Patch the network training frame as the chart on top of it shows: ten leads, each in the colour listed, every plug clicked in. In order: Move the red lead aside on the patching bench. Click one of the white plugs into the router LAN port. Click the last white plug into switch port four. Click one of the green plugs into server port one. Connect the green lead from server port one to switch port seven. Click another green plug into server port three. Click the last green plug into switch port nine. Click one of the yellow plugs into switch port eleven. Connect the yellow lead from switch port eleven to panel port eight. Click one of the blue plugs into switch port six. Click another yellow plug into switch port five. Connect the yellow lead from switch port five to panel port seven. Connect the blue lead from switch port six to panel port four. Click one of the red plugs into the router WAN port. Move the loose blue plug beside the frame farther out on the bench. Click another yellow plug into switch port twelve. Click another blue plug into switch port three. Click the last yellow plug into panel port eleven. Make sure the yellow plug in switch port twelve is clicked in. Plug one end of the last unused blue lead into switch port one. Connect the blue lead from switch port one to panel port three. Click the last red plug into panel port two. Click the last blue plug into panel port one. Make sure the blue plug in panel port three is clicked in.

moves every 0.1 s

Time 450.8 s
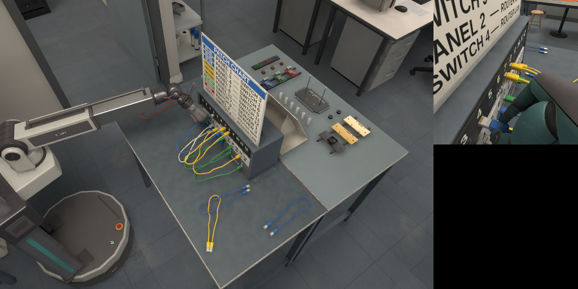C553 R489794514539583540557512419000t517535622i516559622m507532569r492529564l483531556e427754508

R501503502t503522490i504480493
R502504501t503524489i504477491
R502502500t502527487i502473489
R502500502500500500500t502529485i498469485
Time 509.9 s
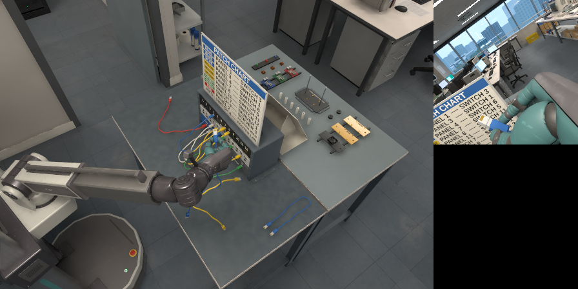C553 R499700406485531594599500515000t517536623i516560622m507532569r492528564l483531556e457699362

hold
hold
R499500503 B500499500
B499498500
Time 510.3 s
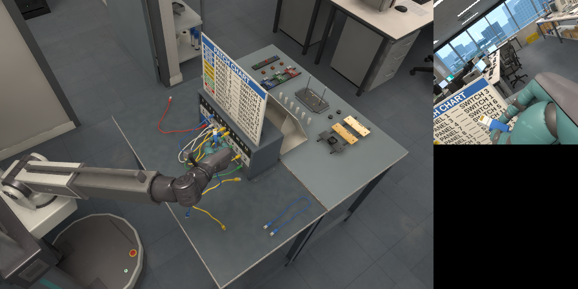C553 R498700406485531594599500515000t517536623i516560622m507532569r492528564l483531556e457699362

R499500503 B499498500
R499499504 B500497500
R499499506 B500497500
R499500506 B499496500
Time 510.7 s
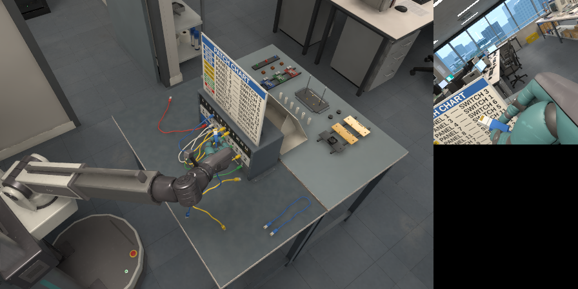C553 R499700406485531594599500515000t517536623i516560622m507532569r492528564l483531556e458699362

R497500505 B498496500
R497500505 B498495500
R497499507 B499494500
R497500507 B499494500
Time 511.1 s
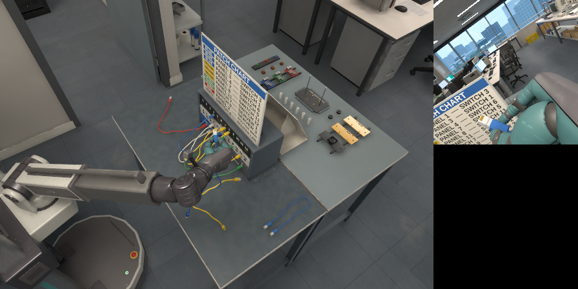C553 R499700406486531594599500515000t517536623i516560622m507532569r492528564l483531556e457699362

R497500507 B498494500
R495499508 B498493500
R495499508 B498492500
R496500509 B498492500
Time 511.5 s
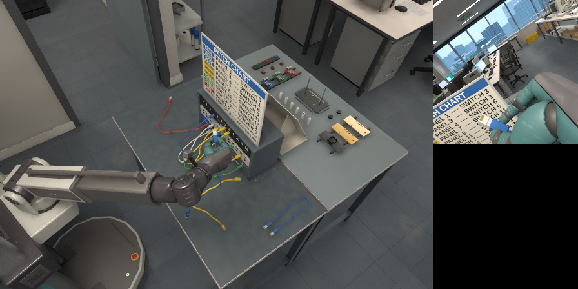C553 R498700406486531594599500515000t517536623i516560622m507532569r492528564l483531556e457699361

R496500509 B498491500
R495500510 B498491500
R495500510 B498491500
R495499511 B497490500
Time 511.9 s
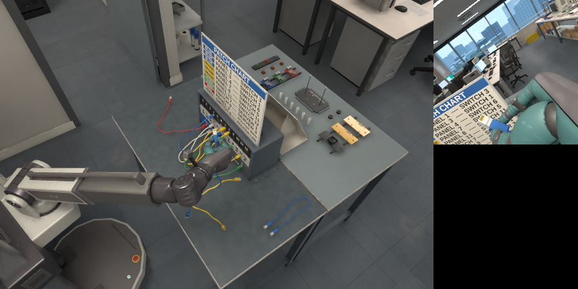C553 R498700406485531594599500515000t517536623i516560622m507532569r492528564l483531556e457700361

R495500511 B497489500
R494500510 B497489500
R494500512 B497488500
R494500512 B497488500
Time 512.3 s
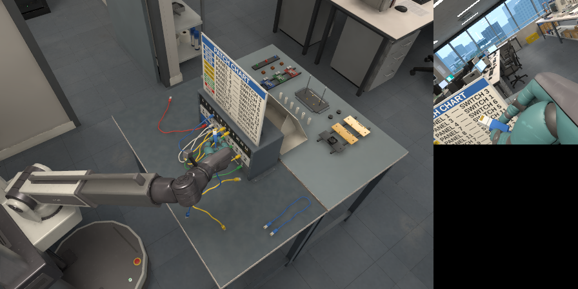C553 R498700406486531594599499515000t517536623i516560622m507532569r492528564l483531556e457700360

R494500512 B497488500
R493500513 B497487500
R493500513 B497487500
R493500513 B497487500
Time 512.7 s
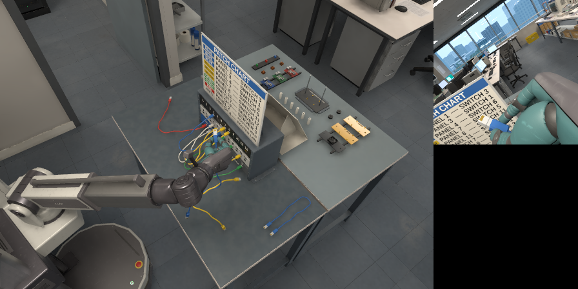C553 R499700406485531594599500515000t517536623i516560622m507532569r492528564l483531556e457700360

R492500514 B496486500
R492500514 B496486500
R493499513 B497486500
R492499515 B497485500
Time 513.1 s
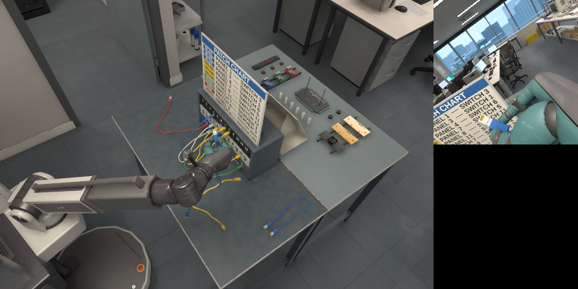C553 R499700406486531594599499515000t517536623i516560622m507532569r492528564l483531556e457700359

R492500515 B496484500
R492500513 B496484500
R492500514 B496485500
R492500516 B496485500
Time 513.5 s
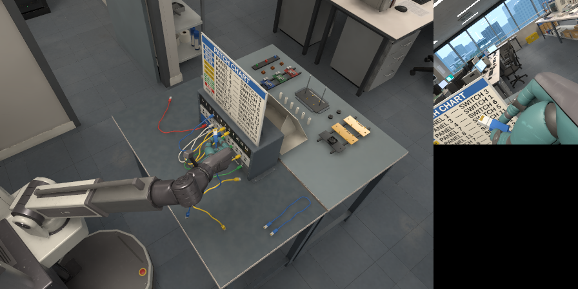C553 R499700406485531594599500515000t517536623i516560622m507532569r492528564l483531556e457700359

R491500516 B496484500
R491500515 B496484500
R492500515 B496483500
R491500516 B496483500
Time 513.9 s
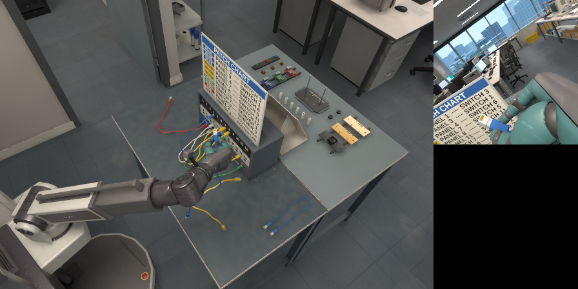C553 R499700406485531594599500515000t517536623i516560622m507532569r492528564l483531556e457701358

R492500515 B495484500
R491500516 B495484500
R490500516 B496483500
R491500516 B496483500
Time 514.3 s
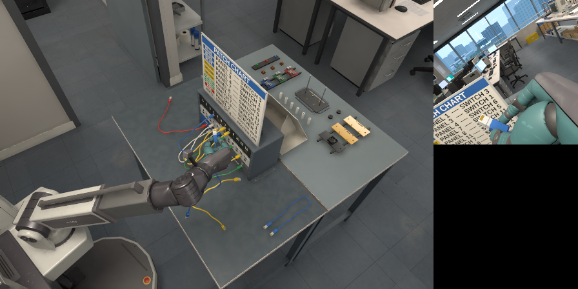C553 R499700406486531594599500515000t517536623i516560622m507532569r492528564l483531556e457701357

R492500515 B496483500
R491500516 B496483500
R491500516 B496483500
R491500516 B496483500
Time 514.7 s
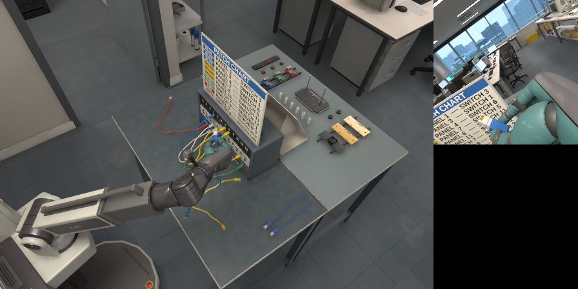C553 R499700406486531594599500515000t517536623i516560622m507532569r492528564l483531556e457701356

R491500516 B495483500
R491500515 B495483500
R491500514 B496483500
R492500516 B496483500
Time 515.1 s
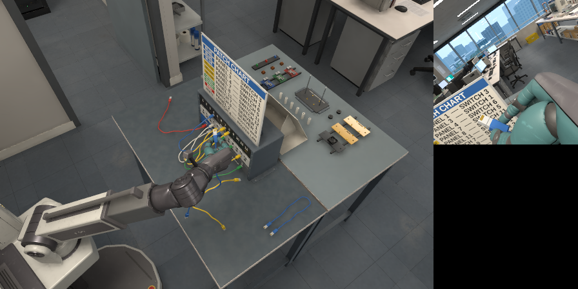C553 R499700406486531594599500515000t517536623i516560622m507532569r492528564l483531556e458702355

R492500516 B496483500
R491500515 B496484500
R492500515 B496484500
R492500515 B496484500
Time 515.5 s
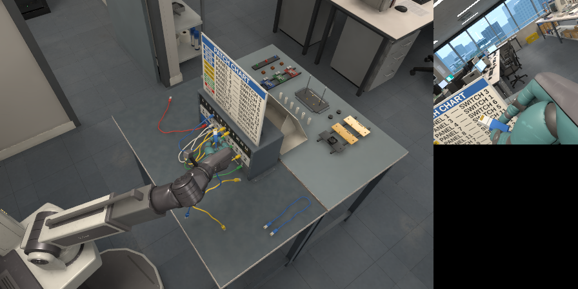C553 R499700406485531594599500515000t517536623i516560622m507532569r492528564l483531556e458702354

R492500515 B496484500
R492500515 B496484500
R492500514 B496485500
R492500514 B496485500
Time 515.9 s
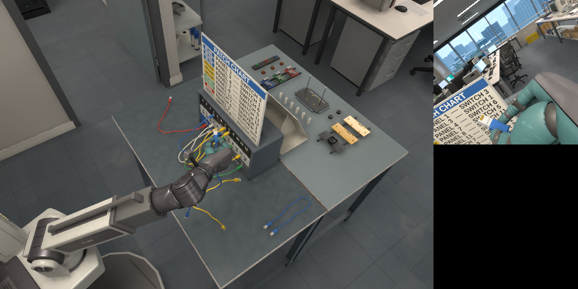C553 R499700406485531594599500515000t517536623i516560622m507532569r492528564l483531556e458702353

R492500514 B496485500
R493501513 B496485500
R493501513 B496486500
R493500513 B497486500
